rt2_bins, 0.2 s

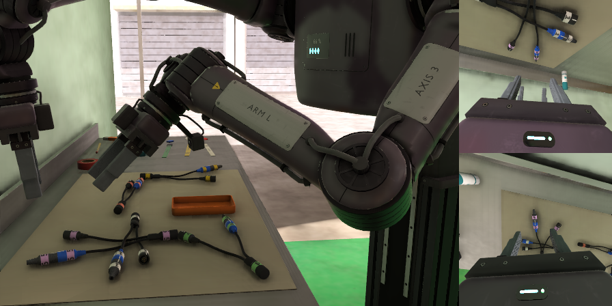R 597 -114 953, -11 1 -99, -7 -100 0, 60. L 501 -106 954, 71 -5 -71, 7 100 0, 60. Base. Camera 620 575 1136, -44 -87 -22, -89 45 0

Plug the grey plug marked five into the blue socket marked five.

1 128 128 128 128 128 128 117 128 128 128 128 128 128 116 128 128 128
